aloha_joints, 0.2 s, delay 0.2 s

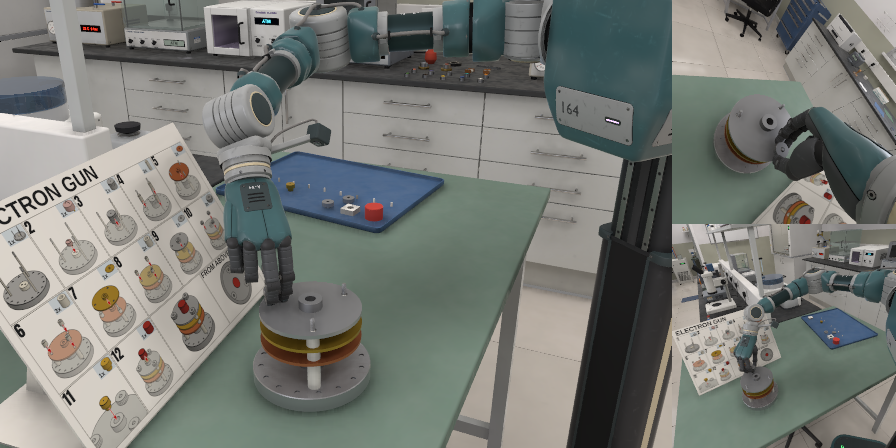R joints 86 39 -97 87 111 -49 -41, 565 -35 118, 0 1 -100, 18 98 1, 16, tips 15 31 124, 24 61 125, 6 63 126, -10 40 63, -21 39 57. Torso joints 754. Base. Camera 805 635 523, -40 -82 -41, -90 44 -1
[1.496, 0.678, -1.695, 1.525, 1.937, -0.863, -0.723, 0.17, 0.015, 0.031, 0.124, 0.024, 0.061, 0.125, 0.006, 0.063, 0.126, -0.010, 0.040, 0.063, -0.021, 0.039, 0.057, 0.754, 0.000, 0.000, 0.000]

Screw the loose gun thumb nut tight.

[1.654, 0.715, -1.906, 1.755, 1.410, -0.648, 0.280, 0.01, 0.016, 0.046, 0.119, 0.022, 0.052, 0.122, 0.006, 0.053, 0.122, -0.010, 0.040, 0.059, -0.021, 0.040, 0.053, 0.748, 0.000, 0.000, 0.000]
